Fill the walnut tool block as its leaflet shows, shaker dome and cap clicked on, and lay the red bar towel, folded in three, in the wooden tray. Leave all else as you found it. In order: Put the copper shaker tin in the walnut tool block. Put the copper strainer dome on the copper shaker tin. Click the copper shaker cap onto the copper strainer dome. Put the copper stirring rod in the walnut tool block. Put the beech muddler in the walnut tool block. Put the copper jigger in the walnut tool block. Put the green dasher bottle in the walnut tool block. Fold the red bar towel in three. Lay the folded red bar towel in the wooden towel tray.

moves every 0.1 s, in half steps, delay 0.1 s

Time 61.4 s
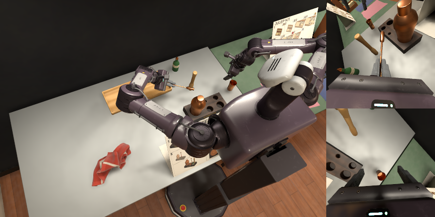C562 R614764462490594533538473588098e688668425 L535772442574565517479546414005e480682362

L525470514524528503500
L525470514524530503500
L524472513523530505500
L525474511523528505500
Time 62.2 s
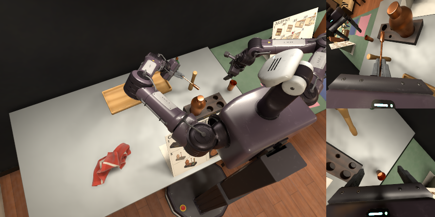C562 R614764462490594533538473588098e688668425 L546760449576565507445569453005e488673371

L526480506525528504500
L528480505525530504500
L530482501524530503500
L530482501523528501500
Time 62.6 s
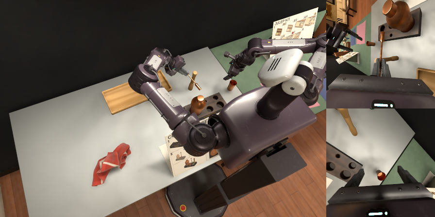C562 R614764462490594533538473588098e688668425 L552756451575567502435573480005e493670376

L530484501524528500500
L530486501524530500500
L529488499523530498500
L529488496525528497500
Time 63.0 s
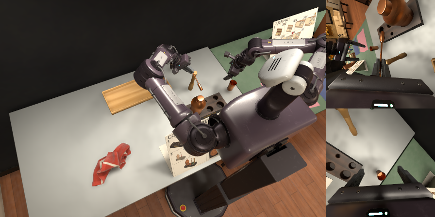C562 R614764462490594533538473588098e688668425 L559753452574567498433574509005e498667379

L531490495524528495500
L531490492524530495500
L531490492524530495500
L531492492524528495500
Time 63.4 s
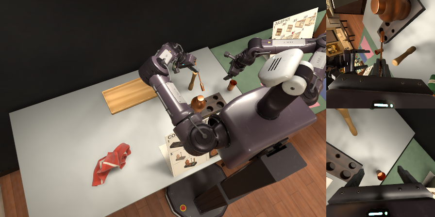C562 R614764462490594533538473588098e688668425 L566751451575566493440571537005e502666382

L530494491521528495500
L528494488521530495500
L527496486524530495500
L528498485524530495500
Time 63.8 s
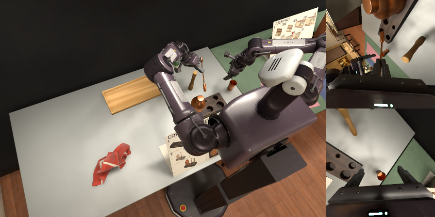C562 R614764462490594533538473588098e688668425 L573750450575565487454565561005e507665384

L526500482524528495500e514508510
L525502480524528495500e510510507
L520506476524530495500e513508508
L517508476524530495500e515504507
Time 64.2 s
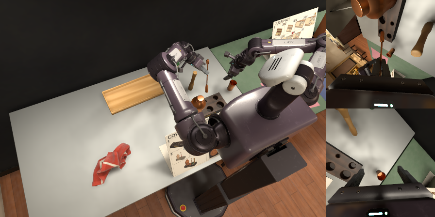C562 R614764462490594533538473588098e688668425 L579751447573566483472553580005e510665385

L513508474522530497500e511504505
L512510472522530497500e507504503
L508512470523530494500e504506502
L504514470523528494500e504504502
